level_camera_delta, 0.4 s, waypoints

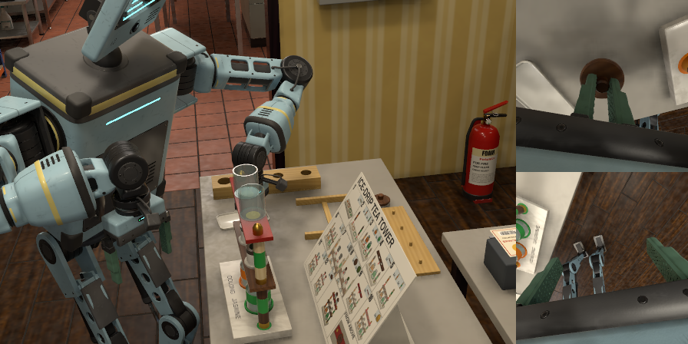R -262 739 1015, 0 100 0, -68 0 -74, 110. L -66 989 1507, 0 100 0, -46 0 -89, 16. Base. Camera 1055, -3 48 88, 100 6 0

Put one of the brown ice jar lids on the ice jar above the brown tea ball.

R500500500 L611389461500505500494 B500500500
